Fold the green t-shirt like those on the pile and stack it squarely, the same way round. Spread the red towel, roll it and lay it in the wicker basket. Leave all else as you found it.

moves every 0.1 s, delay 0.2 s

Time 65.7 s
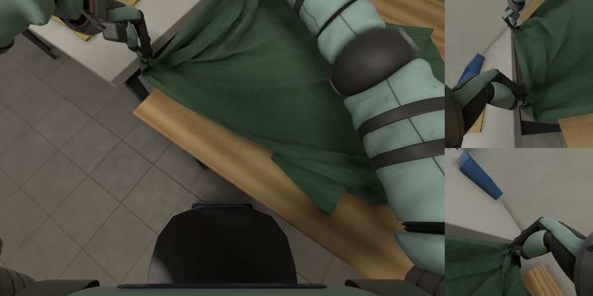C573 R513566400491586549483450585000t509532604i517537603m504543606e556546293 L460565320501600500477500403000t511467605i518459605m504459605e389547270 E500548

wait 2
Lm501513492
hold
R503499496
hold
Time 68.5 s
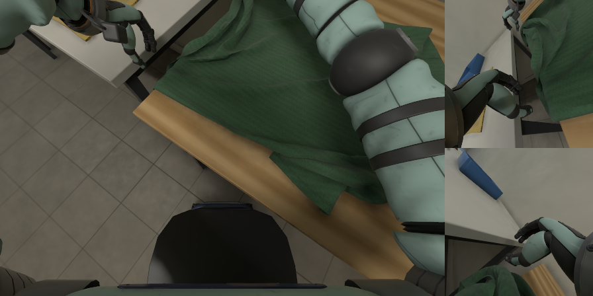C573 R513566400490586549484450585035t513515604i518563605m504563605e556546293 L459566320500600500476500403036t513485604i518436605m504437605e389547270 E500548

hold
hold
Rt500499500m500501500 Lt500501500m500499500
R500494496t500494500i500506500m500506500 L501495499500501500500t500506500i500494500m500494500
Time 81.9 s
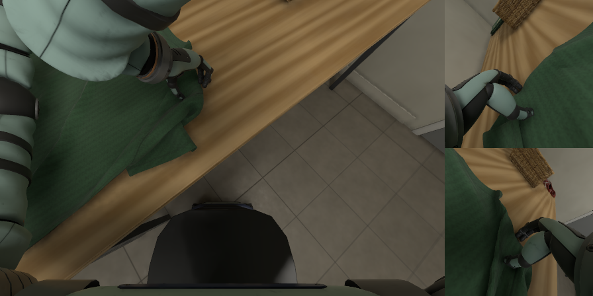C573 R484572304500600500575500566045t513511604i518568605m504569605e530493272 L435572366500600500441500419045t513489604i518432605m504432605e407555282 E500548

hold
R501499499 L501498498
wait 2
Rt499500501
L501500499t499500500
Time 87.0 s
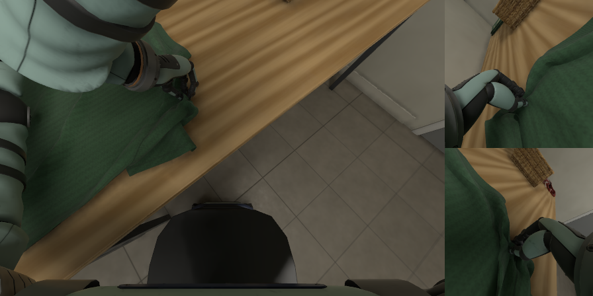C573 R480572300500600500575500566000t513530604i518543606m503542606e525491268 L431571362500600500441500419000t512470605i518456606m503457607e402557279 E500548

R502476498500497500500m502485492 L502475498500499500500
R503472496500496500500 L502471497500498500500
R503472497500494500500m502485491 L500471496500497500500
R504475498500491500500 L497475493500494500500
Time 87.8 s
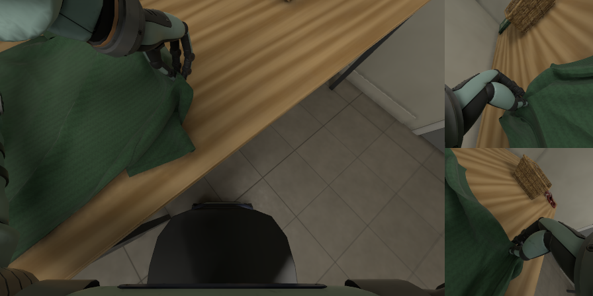C573 R481554299500600500564500577000t513530604i518542606m503542607e534482264 L430555359500600500449500414001t511470605i518457606m503457607e401547279 E500548

R511480500500491499500 L486480478500493500500
R511481500500491499500t504536480 L486480478500494500500
R510482500499492500500 L487482479500494500500
R510483500499493500500e519504510 L489484481499495500500
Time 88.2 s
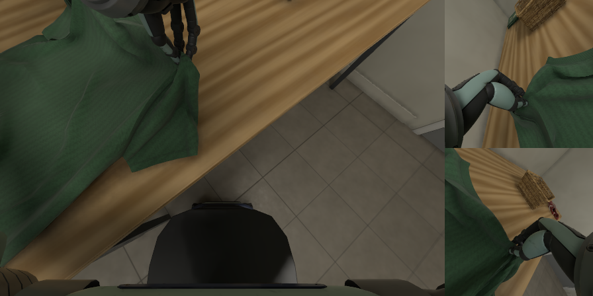C574 R486545299500600500551500586000t514530604i518542606m503541606e544479264 L424545350500600500459500409001t511470605i518457606m503457607e392543273 E500548

R508486500500494500500e517508512 L490486484499496500500
R506491500500496500500e510506508 L494490489500497500500
R504495500 L497494494
R502496500 L498496497
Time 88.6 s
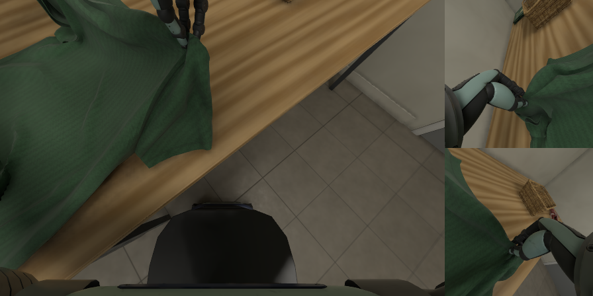C573 R489539300500600500541500591000t514530604i518542606m503541606e553479267 L418539342500600500467500406001t511470605i518457606m503457608e386539267 E500548

hold
hold
L502498499
hold
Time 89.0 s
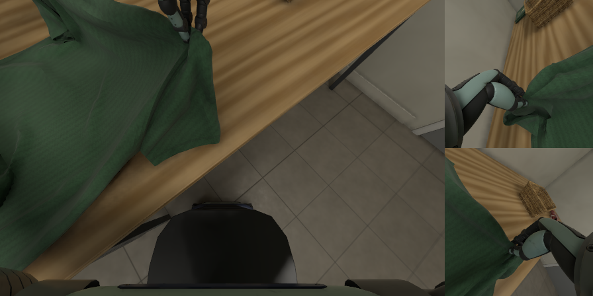C573 R490537300501600500539500592000t514530604i518542606m503541606e554479267 L417538341500600500468500405001t511470605i518457606m503457608e385538266 E500548

hold
hold
hold
hold
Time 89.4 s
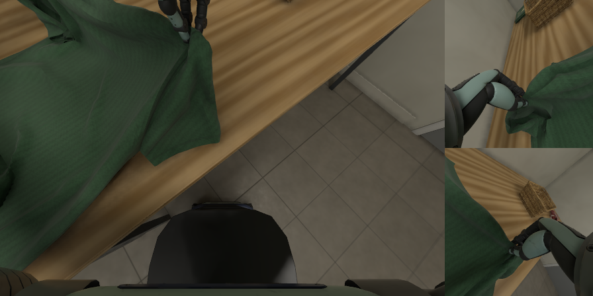C573 R490538300501600500539500592000t514530604i518542606m503541606e554479267 L417538341500600500468500405001t511470605i518457606m503457608e385538266 E500548

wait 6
R501496498 L501496498
R501492498501499500500e499493496 L501491497e501492499
R501486497e498484492 L501485497e501483496
R501481496e497479490 L501479497501499500500e503477494
R502479497e496477491 L501478497e504475494
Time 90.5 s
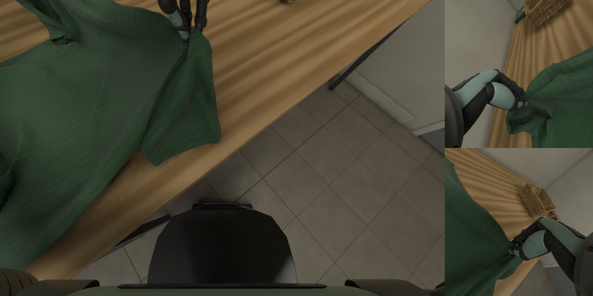C573 R490537301501600500539500592000t514530604i518542606m503541606e554479266 L417538341500600500468500405001t511470605i518457606m503457608e385538266 E500548

R502477499501500501500e496476491 L501476498e505474495
R501474499e496476491 L501473499e507472497
R501475499500500500500e496478492 L501475499e507474497
R501478499e496480494 L501478499e506477497
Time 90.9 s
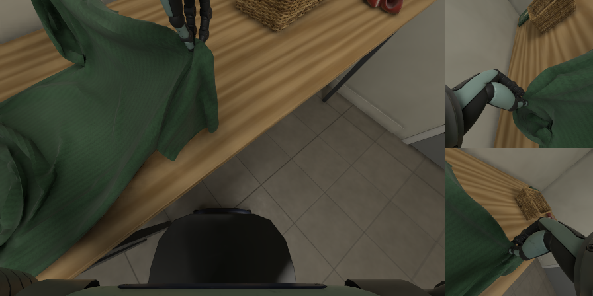C569 R490541307500600501539499592000t514530604i518542606m503541606e553481268 L417540348500600501468501405001t511470605i518457606m503457608e386539270 E500548

R501480499e497481495 L501480499501500500500e506479497
R501479499e497480495 L501479499e506478497
R501478499e497480495 L501478499e507477497
R502480499i496474485e497481496 L501479498e507477498
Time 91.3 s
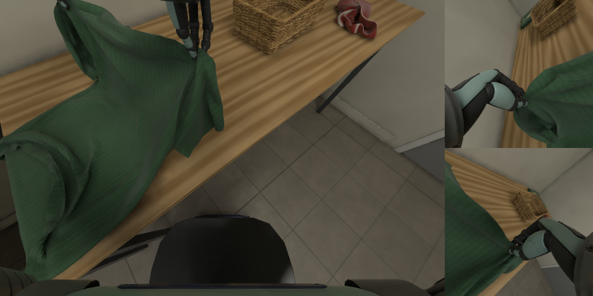C566 R490544314501600501539499592000t514530604i518542606m503541606e551483271 L417543355500600501468501405001t511470605i518457606m503457608e388540275 E500548

R502479499e497481496 L502479499e507477498
R501480500e497482497 L502480499e508478498
R501479500m502485491e497482497 L501479499e508477498
R501478499e497481496 L501478499e508476498
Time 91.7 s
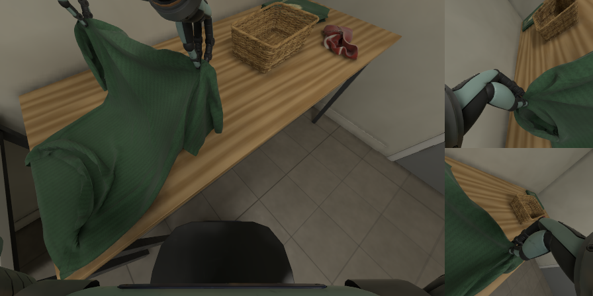C562 R490547322501600501539499592000t514529604i518542605m503541606e550486275 L417547362500600501468501405001t511470605i518457606m503457608e390542280 E500548

R501479499e497482496 L501478499e508476499
R502479499e497483496 L501478499e509477499
R502479499e497483497 L501480499e509478499
R501479499e497483497 L502480499e509477499
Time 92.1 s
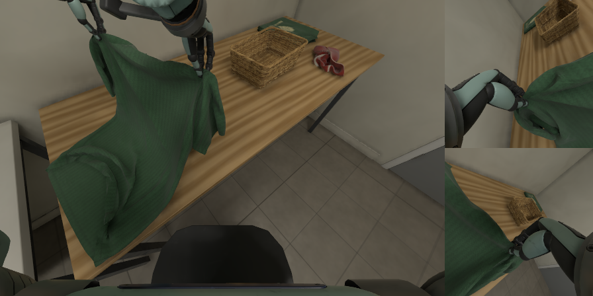C559 R490551329501600501539499592000t514529605i518542605m503541607e549489279 L417550369500600501468501405001t511470605i518457606m503457608e393544285 E500548

R501479499e497483497 L501479499e509477499
R501479499e497483497 L501478499e509477500
R502479499e497483497 L501479499e509477500
R502479500e498484498 L502479499e510477500
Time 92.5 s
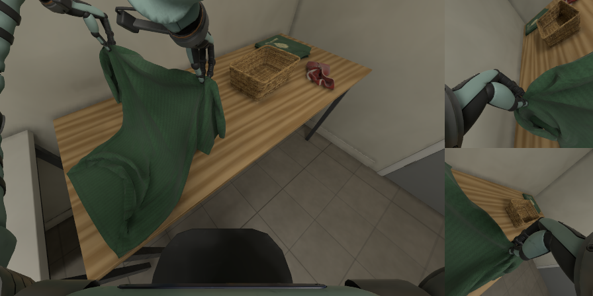C556 R490553334501600501539499592000t514529605i518542605m503541607e548492283 L417553375500600501468501405001t511470605i518457606m503457608e396545290 E500548

R501479500e497484498 L502479499500500501500e510477500
R501479499e497484498 L501479499e510477501
R501479499499500500500e498484498 L501479499500500500500e509477500
R501479499e498484499 L502479499e510477501
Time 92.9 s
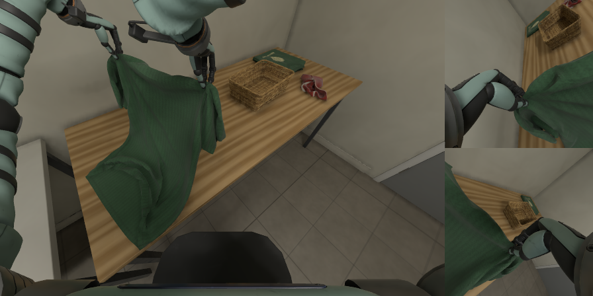C554 R490555340501600501539499592000t514529605i518542605m503541607e547495286 L417555381500600501468501405001t511470605i518457606m503457608e399546294 E500548

R502481499e498484499 L501481499e509478500
R502485500e498485500 L501484499e508480500
R501488500e498490501 L501488498499500500500e507486501
R501493499e499496502 L502493499e506492502
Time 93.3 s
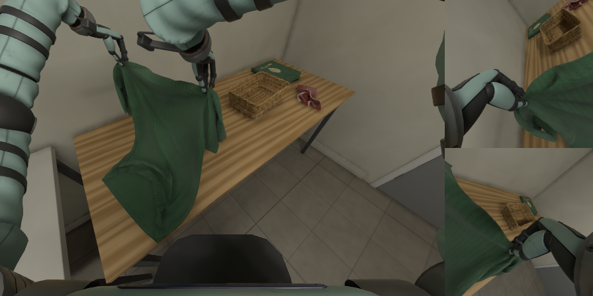C552 R490558345501600500539500592000t514529605i518542605m503541607e546497289 L417558385500600501468501405001t511470605i518457606m503457608e402546298 E500548

Le505499502
L501497499
hold
hold
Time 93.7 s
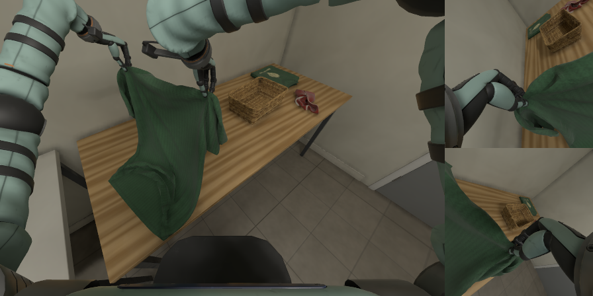C551 R490560346501600500539500592000t514529605i518542605m503541607e546498291 L417560387500600500468500405001t511470605i518457606m503457608e404546299 E500548

hold
hold
hold
hold
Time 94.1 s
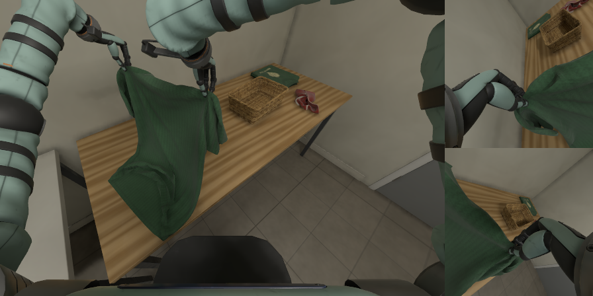C551 R490560346501600500539500592000t514529605i518542605m503541607e546497290 L417560387500600500468500405001t511470605i518457606m503457608e404547299 E500548

B500499501
B498495508
B494487520
B491478533
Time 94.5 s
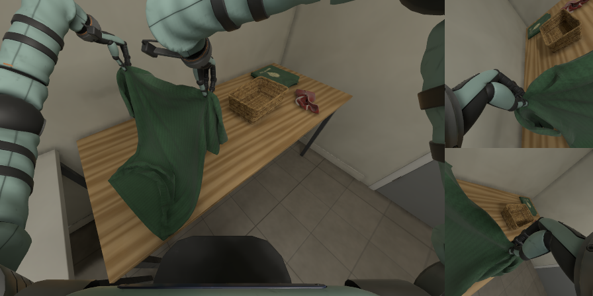C551 R490560346501600500539500592000t514529605i518542605m503541607e546498290 L417560387500600500468500405001t511470605i518457606m503457608e404546299 E500548

B489470544
B487464554
B485458562
B484454568
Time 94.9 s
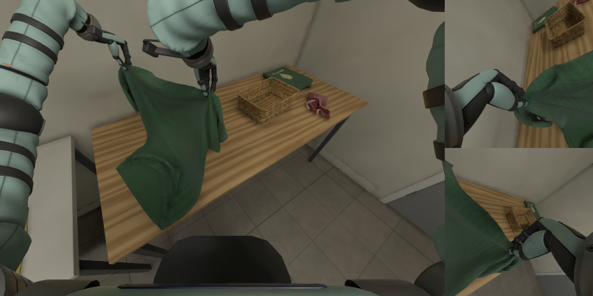C552 R491559345501600500539500592000t514529605i518542605m503541607e548497290 L418560386500600500468500405001t511470605i518457606m503457608e404546301 E500548

B483452573
B482450575
B483450574
B483452572
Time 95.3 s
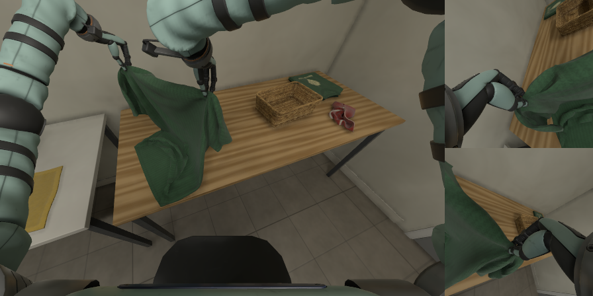C551 R490559346501600500539500592000t515529605i518542605m503540607e546497291 L417560387500600500468500405001t511470605i518457606m503457608e404546303 E500548

B484455568
B485459561
B487465552
B489471543
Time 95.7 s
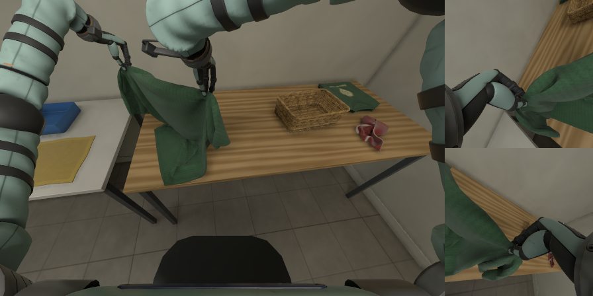C551 R490559346501600500539500592000t515529605i518542605m503540606e545498291 L417560387500600500468500405001t510470605i518457606m503456608e403546303 E500548

B492479531
B495488519
B499496507
hold
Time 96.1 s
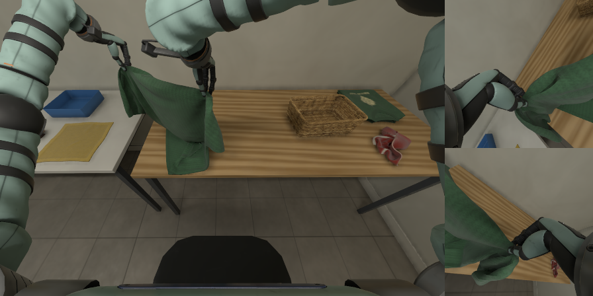C551 R490559346500600500539500592000t515529605i518542605m503539606e544498291 L416559387500600500468500405001t510470605i518457606m503456608e402546301 E500548

hold
hold
R503497497
hold
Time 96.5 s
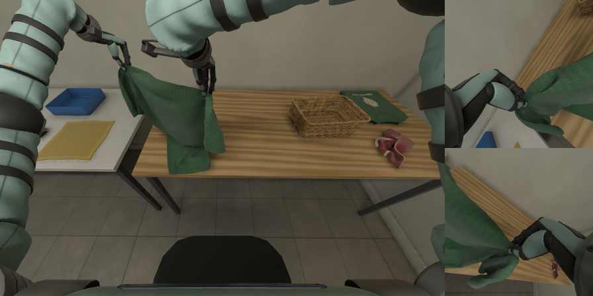C552 R490560346501600500539500592000t515529605i518542605m503539606e547498290 L417560387500600500468500405001t510470605i518457606m503456608e404546299 E500548

hold
hold
hold
hold
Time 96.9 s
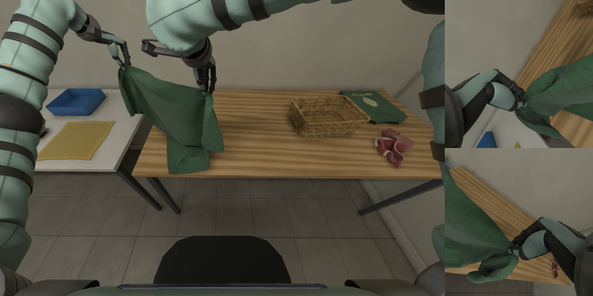C551 R490559346501600500539500592000t515529605i518542605m503539606e546497291 L417560387500600500468500405001t510470605i518457606m503456608e403546299 E500548

R502498499 L502498498
R506496498501500500500 L505495497501500500500
R510493499502499500500 L509492496502500500500
R516489500503498500500 L514489495503499500500
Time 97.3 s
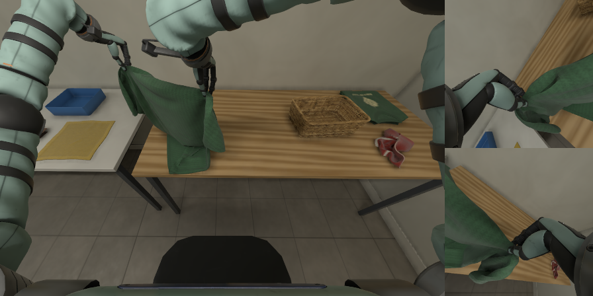C551 R490559346501600500539500592000t515529605i518542605m503539606e547497290 L417560386500600500468500405001t510470605i518457606m503456608e404546299 E500548

R523485501504497499500 L519485494504499500500
R529482501505497499500 L524482493505499500500
R533480502506497499500 L527480492506499500500
R534480502506496499500 L529479491507500500500
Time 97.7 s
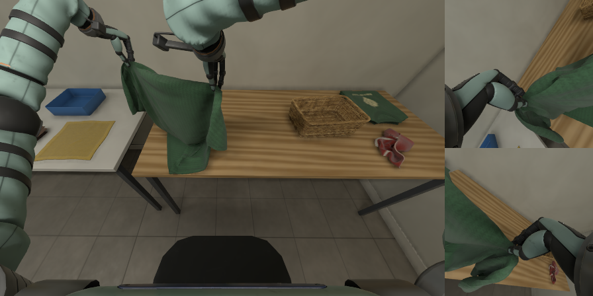C551 R498555347501600505536494593000t515529605i518542605m503539606e553495289 L423555385500600505469505405001t510470605i518457606m503456608e402547298 E500548

R533479501507496499500 L529478490507500500500
R532479500507496499500 L527479490507499499500
R532479500507496499500 L527479490507499499500
R532479500507496499500 L527478489507499500500
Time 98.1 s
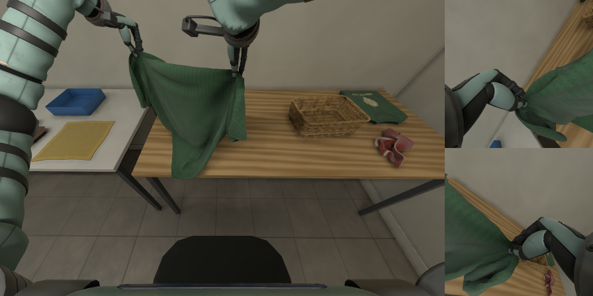C551 R512546349502599516530484594000t516529605i518542605m503539606e567491285 L435546382500599516470515406001t510470605i518457606m503456608e401546298 E500548

R533478500507496498500 L527477488507499500500
R532477500508495498500 L526476487508499499500
R531476499508495499500 L526475486509499499500
R529475498509495499500i496474484 L524474484509499500500
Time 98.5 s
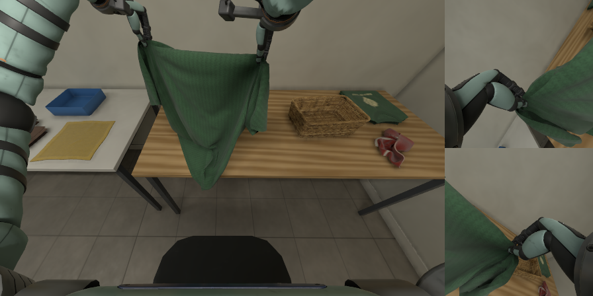C551 R526537350502596527523473594000t516529605i518542606m503539606e583490279 L447537378500596526472525408001t510470605i518457606m503456608e402544298 E500548

R527474498510494498500 L522473482510499500500
R522473498510494498500 L518472481511499499500
R516472498511494498500 L513473480511498499500
R509472497511495498500 L507472478510498499500
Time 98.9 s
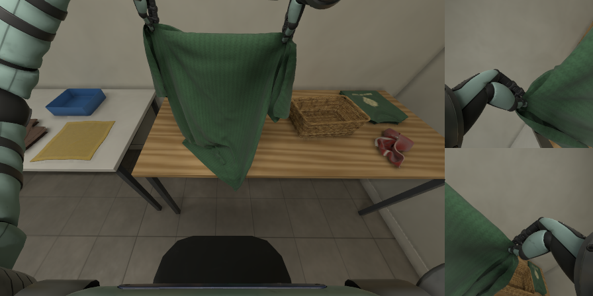C551 R538526350501592540514460591000t516530604i518543606m503539606e597493272 L457526372500591541473539412000t510470605i518457606m503456608e403540298 E500548

R504472495510495498500 L502471476509498498500
R502471493509496497500 L499471474509497498500
R500471490509497497500 L499472473508497498500
R500473487509497498500 L499473471508497497500
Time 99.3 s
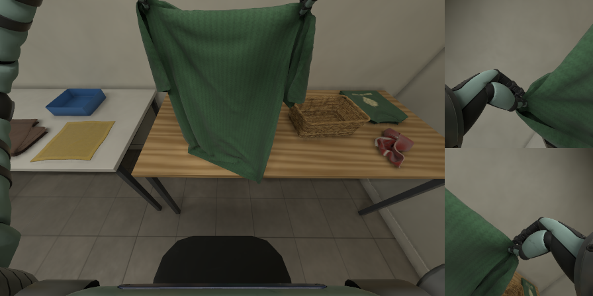C551 R542514350500584554505446584000t516530604i518543606m503539606e604495267 L460514363500584554477553418000t510470605i518457606m503456608e401536297 E500548

R501475484508497498500 L500474470508497497500
R501475482508497497500e506498487 L500475469508497498500
R501476481508497497500e506498486 L500476468508497498500
R501477479508497498500 L500477468507497497500
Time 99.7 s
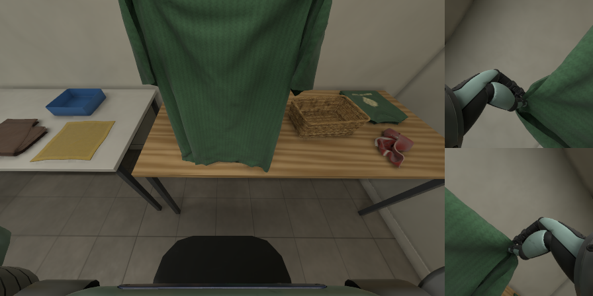C551 R542502345500576564500436576000t516530604i518543606m503538606e607495263 L460502351500576565483564425000t510470605i518457606m503456608e398530293 E500548

R501478478508497498500 L499479468507497497500
R500481480507497498500 L499481470507498498500
R500485482505498498500 L499484474505498498500
R500490487504499498500 L499489482503498499500
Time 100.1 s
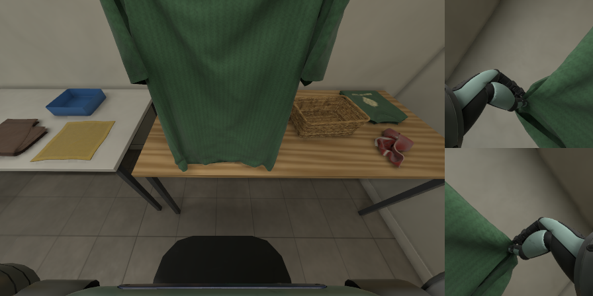C551 R543493336500568573494427568000t516530604i518543606m504538606e610495257 L459493338500568573489573432000t510469605i518457606m503456608e396523289 E500548

R500493492503499499500 L499493489502499500500
R500496496 L500497495501500500500
L500498498
hold
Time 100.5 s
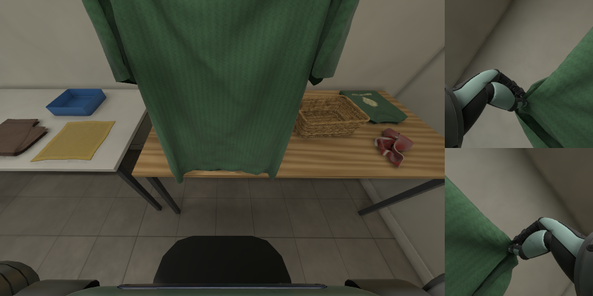C551 R543489332499564577491424564000t517530604i518543606m504538606e612496255 L459489331499565576492576436000t510469605i518457606m503456608e395519286 E500548

hold
hold
hold
R499498498
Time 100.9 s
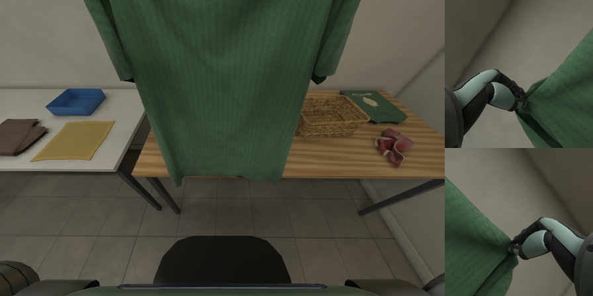C551 R543489332499564577491424564000t517530604i518543606m504538606e612496254 L459489331499565576492576436000t510469605i518457606m503456608e395519285 E500548

R499498497 L499499498
hold
hold
hold
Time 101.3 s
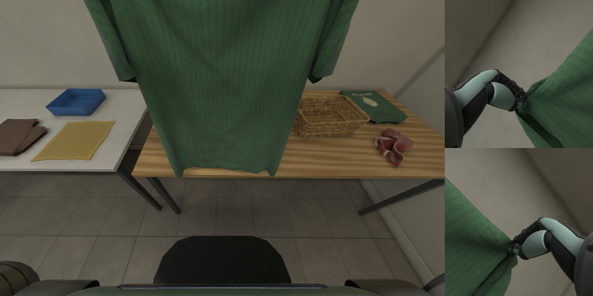C551 R543489332499564577491424564000t517530604i518543606m504538606e612496254 L459489331499565576492576436000t510469605i518457606m503456608e394519285 E500548

L500498498
hold
hold
hold
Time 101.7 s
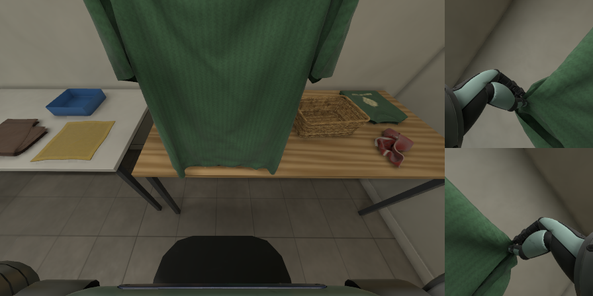C551 R543489332499564577491424564000t517530604i518543606m504538606e612496254 L459489331499565576492576436000t510469605i518457606m503456608e394519285 E500548

hold
hold
hold
hold
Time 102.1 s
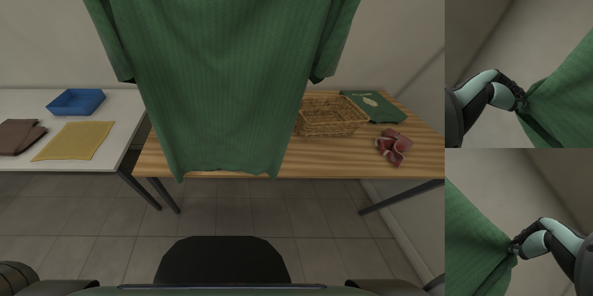C551 R543489332499564577491424564000t517530604i518543606m504538606e612496254 L459489331499565576492576436000t510469605i518457606m503456608e394519285 E500548

hold
hold
hold
hold
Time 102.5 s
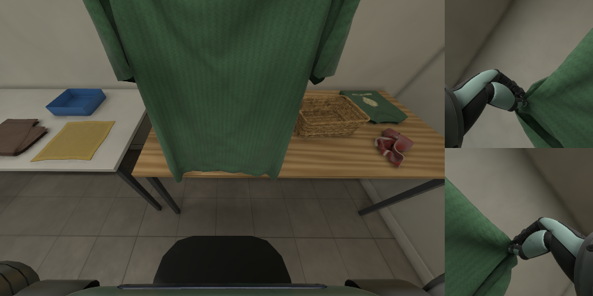C551 R543489332499564577491424564000t517530604i518543606m504538606e612496254 L459489331499565576492576436000t510469605i518457606m503456608e394519285 E500548

hold
hold
hold
hold
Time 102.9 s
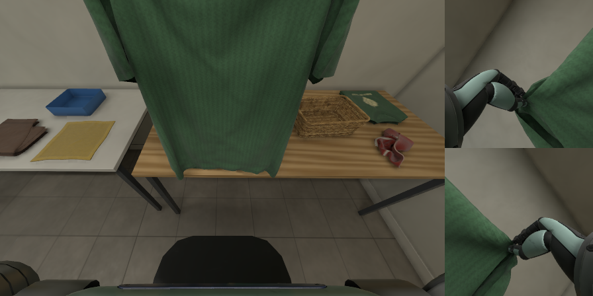C551 R543489332499564577491424564000t517530604i518543606m504538606e612496254 L459489331499565576492576436000t510469605i518457606m503456608e394519285 E500548

hold
hold
hold
hold
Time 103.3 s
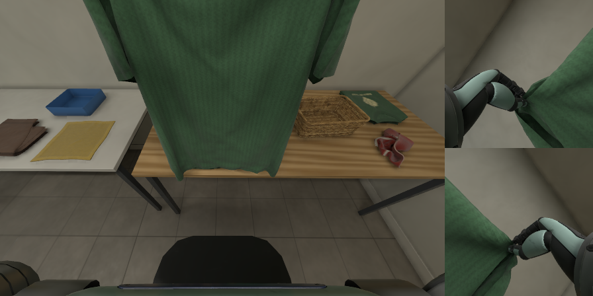C551 R543489332499564577491424564000t517530604i518543606m504538606e612496254 L459489331499565576492576436000t510469605i518457606m503456608e394519285 E500548

hold
hold
hold
hold
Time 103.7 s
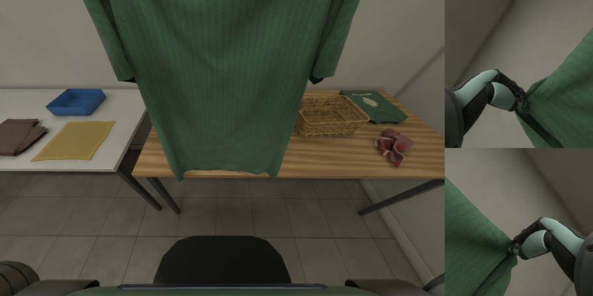C551 R543489332499564577491424564000t517530604i518543606m504538606e612496254 L459489331499565576492576436000t510469605i518457606m503456608e394519285 E500548

hold
hold
hold
hold
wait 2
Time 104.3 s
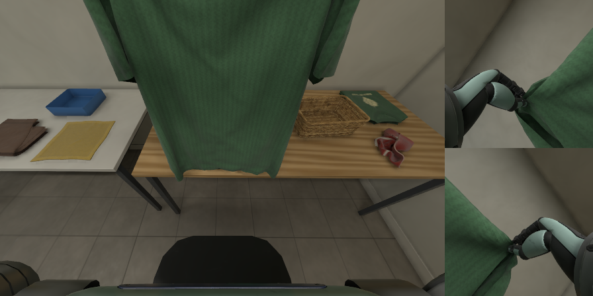C551 R543489332499564577491424564000t517530604i518543606m504538606e612496254 L459489331499565576492576436000t510469605i518457606m503456608e394519285 E500548

hold
R500499495499500500500 L500499494
R500500490498500500500 L500500489498500500500
R501503481496500500500e504504497 L500503481496500500500
R501507475493500500500e506506498 L500507475494500500500
R501516478490500499500e505505500 L500515477491500500500
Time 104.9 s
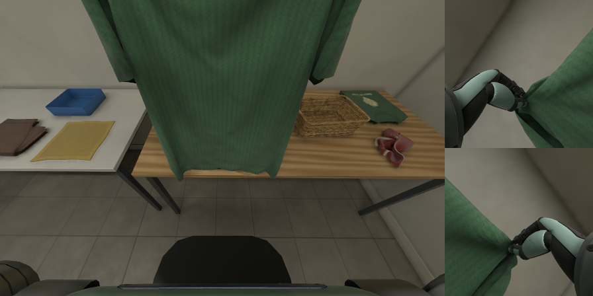C551 R542489330499566575491425565000t517530604i518543606m504538606e612496253 L459489329499566575492575435000t510469605i518457606m503456608e394518284 E500548

R501524485488500499500 L500523484488499500500
R500530494488500500500 L500530494487499500500e495502496
R500534502488500500500 L500534502488500499500
R500536506488500500500 L499535506488500499500
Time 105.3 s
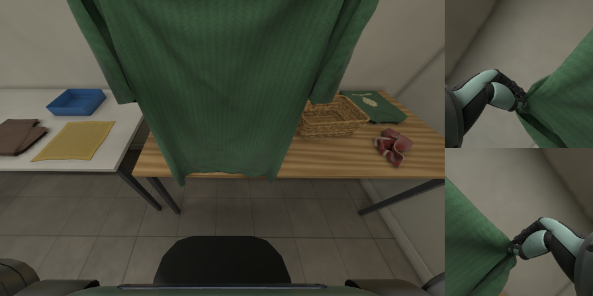C551 R543497321500575566490434575000t517530604i518543606m504538606e615498253 L459497321499575567492566426000t510470605i518457606m503456608e391514279 E500548

R499535507490500500500 L499535507489500500500
R500534509492500500500 L500534509492500500500
R500533512493500500500 L500533511494500500500e498519509
R500532516494500500500 L500531516494500500500
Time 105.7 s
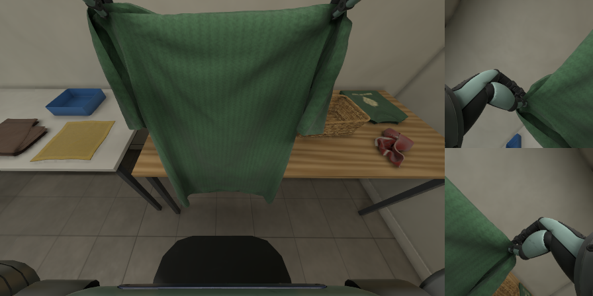C551 R543514323500585552490448585000t517530605i518543606m504538606e615500255 L459513322499585552493552415000t510470605i518457606m503456608e389518278 E500548

R500530521496500500500 L500530521495500500500
R500528523496500500500 L500529524496500500500
R500528524496500500500 L500528524496500500500
R500528523497499500500 L499528523497500500500
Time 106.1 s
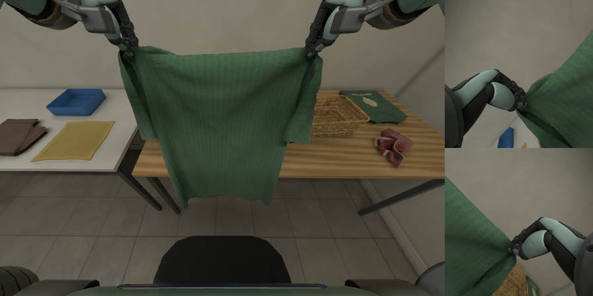C551 R543529331500590544491456589000t517530605i518542606m504538605e615503262 L459529330499589545493544411000t510470605i518458606m503456608e388527283 E500548

R500527522497499500500e494506517 L500528522497500500500
R500528521497500500500 L500528521497500500500e504528510
R500529520 L500529520
R500530520 L500530520m502518489
